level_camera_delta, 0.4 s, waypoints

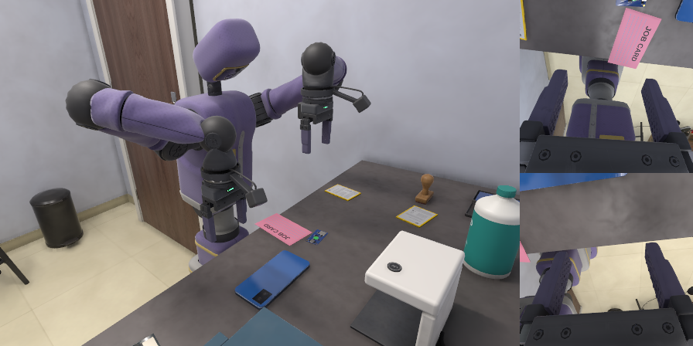R -80 332 517, 0 100 0, -67 0 -74, 68. L 114 235 686, 0 100 0, -67 0 -74, 68. Camera 451, -2 40 92, 100 5 0

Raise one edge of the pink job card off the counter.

R500568500500500500500 L500569500500500500500
